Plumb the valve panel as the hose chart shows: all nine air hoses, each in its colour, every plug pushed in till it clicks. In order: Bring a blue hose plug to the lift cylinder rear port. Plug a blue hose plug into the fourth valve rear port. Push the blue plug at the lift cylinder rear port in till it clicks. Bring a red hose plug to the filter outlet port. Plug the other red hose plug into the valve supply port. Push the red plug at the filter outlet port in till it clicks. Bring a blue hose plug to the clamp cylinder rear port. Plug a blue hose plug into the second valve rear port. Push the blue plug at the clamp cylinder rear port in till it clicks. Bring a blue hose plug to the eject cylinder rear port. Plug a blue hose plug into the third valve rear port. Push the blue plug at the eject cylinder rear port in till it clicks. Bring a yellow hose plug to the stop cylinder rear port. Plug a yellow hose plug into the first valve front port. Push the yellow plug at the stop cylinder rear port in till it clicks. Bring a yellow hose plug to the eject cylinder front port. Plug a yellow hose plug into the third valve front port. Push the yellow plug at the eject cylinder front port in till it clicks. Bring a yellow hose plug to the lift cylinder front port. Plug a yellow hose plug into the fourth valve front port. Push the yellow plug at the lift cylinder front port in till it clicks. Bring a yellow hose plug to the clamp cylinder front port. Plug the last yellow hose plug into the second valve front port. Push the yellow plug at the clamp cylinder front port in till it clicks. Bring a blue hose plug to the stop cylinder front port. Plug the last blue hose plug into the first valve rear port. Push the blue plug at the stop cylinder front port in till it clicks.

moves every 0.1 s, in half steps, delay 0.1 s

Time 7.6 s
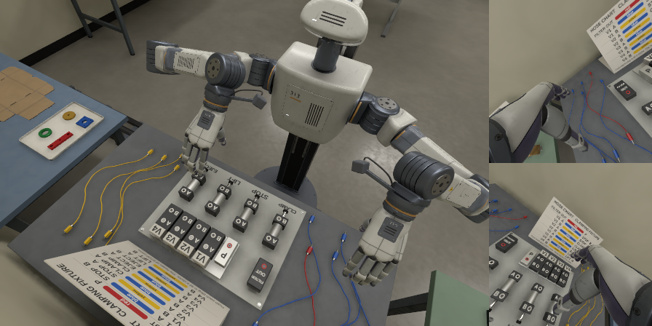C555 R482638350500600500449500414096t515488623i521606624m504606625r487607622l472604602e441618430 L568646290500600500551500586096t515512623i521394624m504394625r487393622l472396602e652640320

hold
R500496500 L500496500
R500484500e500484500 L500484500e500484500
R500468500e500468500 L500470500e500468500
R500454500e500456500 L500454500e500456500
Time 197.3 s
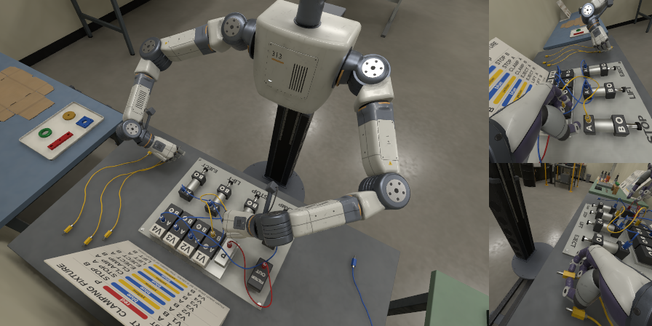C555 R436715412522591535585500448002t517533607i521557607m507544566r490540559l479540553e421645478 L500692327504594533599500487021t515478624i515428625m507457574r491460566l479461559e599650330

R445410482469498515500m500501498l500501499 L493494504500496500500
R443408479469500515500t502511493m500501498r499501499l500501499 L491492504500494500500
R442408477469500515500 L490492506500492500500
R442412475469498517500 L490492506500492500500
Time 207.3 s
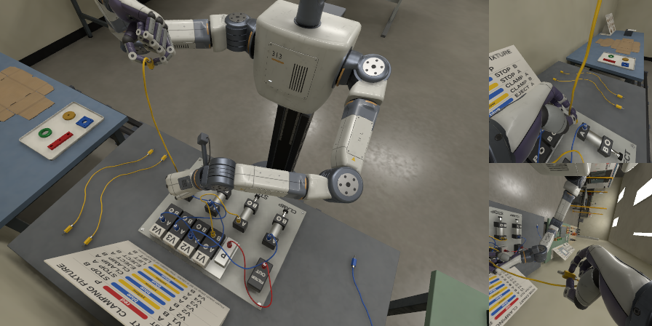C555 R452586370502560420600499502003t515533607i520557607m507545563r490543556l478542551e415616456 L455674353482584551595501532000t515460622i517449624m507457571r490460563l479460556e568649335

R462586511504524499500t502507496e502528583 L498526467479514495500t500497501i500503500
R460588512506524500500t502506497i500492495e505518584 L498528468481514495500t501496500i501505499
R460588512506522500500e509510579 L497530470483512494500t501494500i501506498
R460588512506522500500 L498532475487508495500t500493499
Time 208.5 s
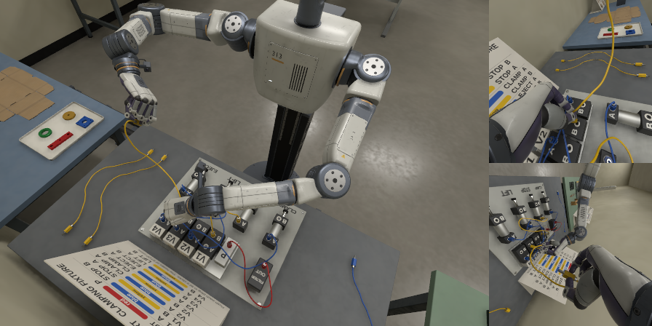C555 R426641378467570436588499453003t517533607i519557607m507545563r490543556l478542551e421621497 L454695338495594534599500516000t513457624i517450625m507456570r490460562l479460555e562650338

R465576510504520499500t500506497i501492495 L500516494i506531483m500500497l500500498
R471564509504518501500 L499512496m500500497r500499497l500500498
R480544507504514501500t500507497i502491495 Lm500500497l500499498
R486528505502508500500t500506497 Li506531482
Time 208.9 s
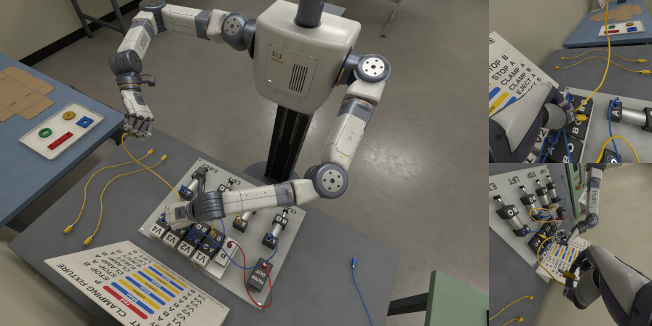C555 R418657380459572444581500441003t517533607i519557607m507545563r490543556l478542551e422620501 L454698337495594534599500516000t512457624i517450625m507456566r490460559l479460553e561652340

R493514502i502492495 Lt507468484m500499498r500499499l500499499
R498506500500502500500
Lm500499499r500499499
L500500498r500499499
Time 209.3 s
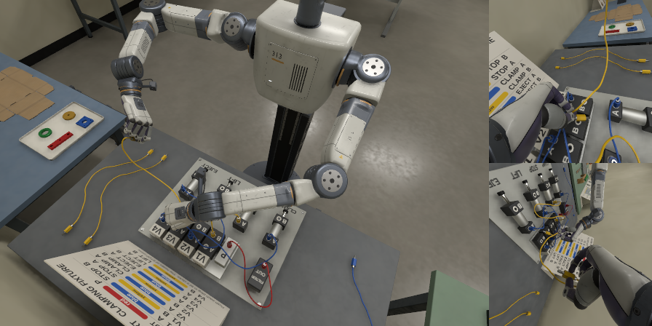C555 R416661381457573446578500438003t517533607i520557607m507545563r490543556l478542551e423620501 L454699337495594534599500516000t511457624i517450625m507456563r490459557l478459551e561652340

R500498500 Lr500499499
Lr499499499
R500498500
R504492499500498500500 L502496500
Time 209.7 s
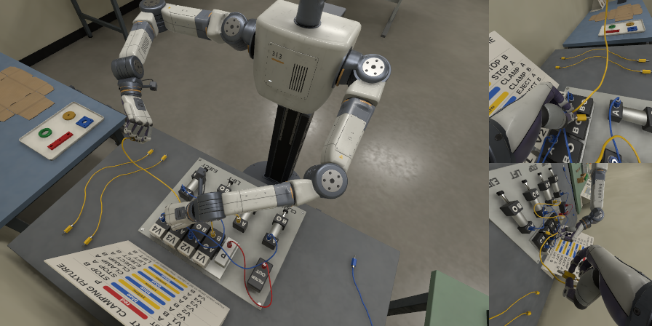C555 R416661381457573446578500437003t517533607i520557607m507545563r490543556l478542551e422620501 L454699337495594534599500516000t511457624i517450625m507455563r490457556l478459551e561652340

R509482498498494500500 L501490502502498500500e506492493
R517466496498490500500 L501482502503498503500
R524454494496486501500 L501474504505496503500
R534440490496482501500 L501466504508494502500
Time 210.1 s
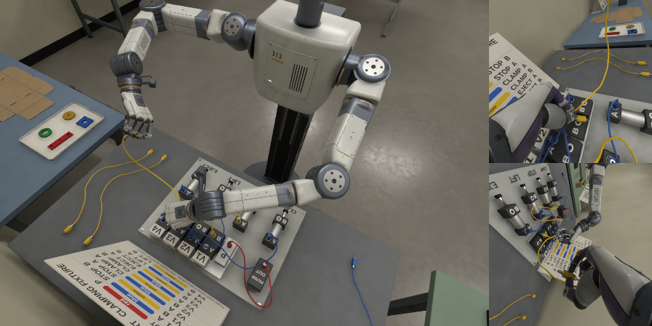C555 R419656380460572444581500441003t517533607i520557607m507545563r490543556l478542551e422620501 L454696337493593535598501518000t511457624i517450625m507455563r489457556l478459551e562651339

R538430489496478501500 L500460506508494502500
R540424489496476501500 L500458508510494502500
R540424489493476502500 L501460511510494502500
R540424489493476502500t500508496i500490494e489510470 L502464515510494502500
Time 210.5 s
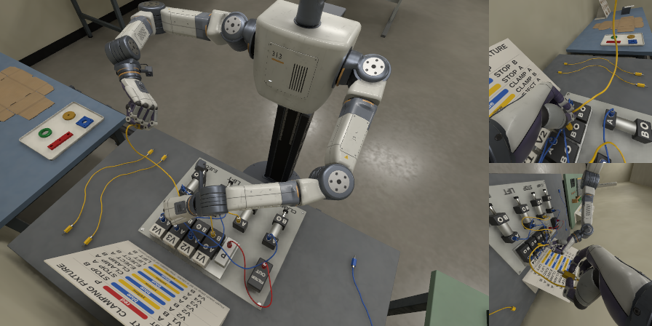C555 R427641378468569435589499455003t517533607i520557607m507545563r490543556l478542551e421621498 L454688339490591540598501522000t511457624i517450625m507455563r489457556l478459551e564649337

R540424488494476500500t500507497i500491495e486508457 L501468519510492502500
R540422488496476501500i501492495 L502470523510492502500
R540424488496476501500 L502474523510494502500
R540424488494476500500 L502476525510494502500
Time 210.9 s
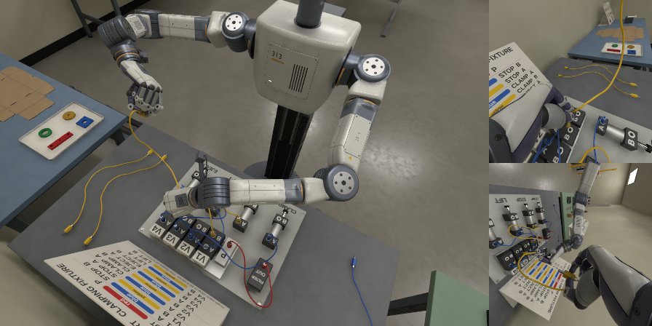C555 R436625375479566428595498470003t516533607i519557607m507545563r490543556l478542551e419623490 L455681343486588546596501527000t511457624i517450625m507455563r489457556l478459551e566649336

R540422488494476500500 L501478529510494502500
R540422488494476500500 L503476530510492502500
R540422488493476502500 L503476530510492502500e512496495
R538424487495476503500 L502476525510492502500
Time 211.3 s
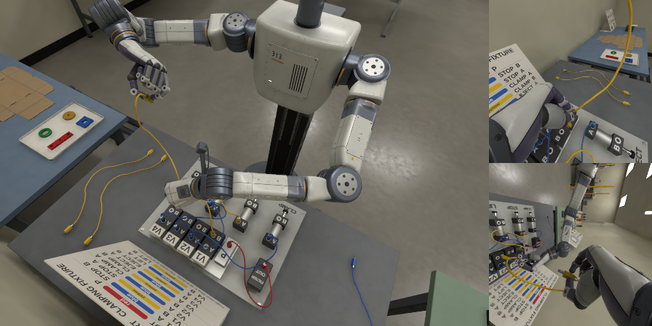C555 R444609373491563423599498487003t516533607i519557607m507545563r490543556l478542551e416625477 L455676349482584551595501532000t511457624i517450625m507455563r489457556l478459551e568649335

R540424488496476501500 L502476525510494502500
R540424488496476501500 L501478527510494502500
R538426487494478500500e501468430 L501480527510494502500
R534434488494480500500e505466441 L502480525509494504500e507502498
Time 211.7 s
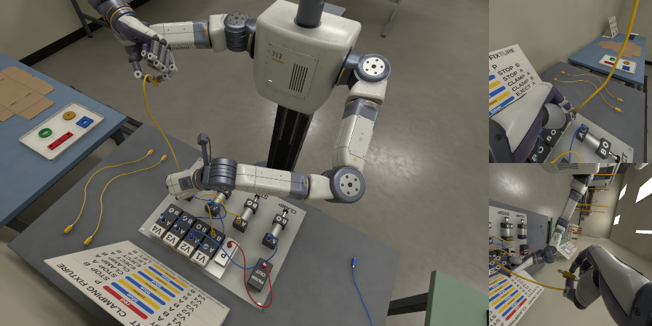C555 R453594370504560420600499504003t516533607i519557607m507545563r490543556l478542551e415621461 L455671354478580555593500537000t511457624i517450625m507455563r489457556l478459551e570649334

R527446490496484501500i502491494 L503484519508496502500e506498500
R520458493496488501500 L501486513504496501500
R513476497498492501500 L501496511504498501500
R506488500i502492495
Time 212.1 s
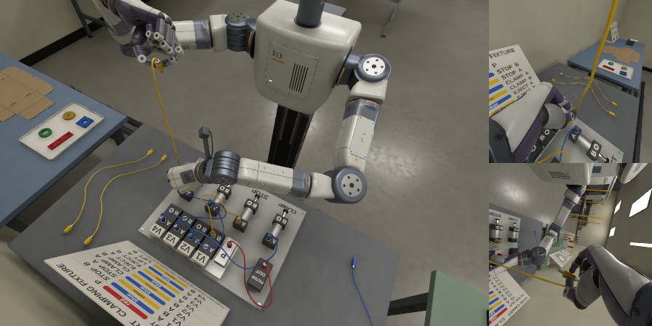C555 R459583368512558419599500515003t516533607i519557607m507545563r490543556l478542551e416615451 L455668358475578558592500540000t511457624i517450625m507455563r489457556l478459551e571649334

hold
hold
hold
Lt507469485r500499500
